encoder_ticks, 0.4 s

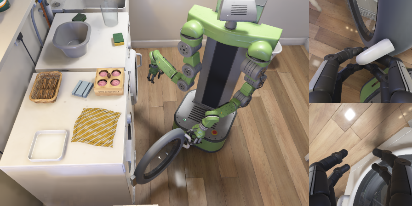R joints 104 -15 13 113 126 141 31, 9 -482 429, 0 -3 -100, 99 -17 0, 50, tips 18 -33 146, 18 33 147, -18 33 147, -18 -33 146. L joints -23 -31 38 100 35 -92 102, 428 13 465, 40 -31 -86, -62 -78 -1, 0, tips 18 11 142, 18 -2 140, -18 0 139, -18 10 144. Torso joints 350. Base. Camera 1233 181 1914, -54 -29 -79, -48 88 0
3233,1879,2195,3334,3479,3648,2405,50,18,-33,146,18,33,147,-18,33,147,-18,-33,146,1782,1691,2480,3184,2443,1002,3214,0,18,11,142,18,-2,140,-18,0,139,-18,10,144,350,0,0,2048

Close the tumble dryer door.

3232,1879,2195,3334,3478,3649,2405,51,18,-34,146,18,33,147,-18,33,147,-18,-34,147,1571,1717,2460,3157,2313,1119,3334,0,18,9,141,18,2,138,-18,4,138,-18,-4,138,350,0,0,2048
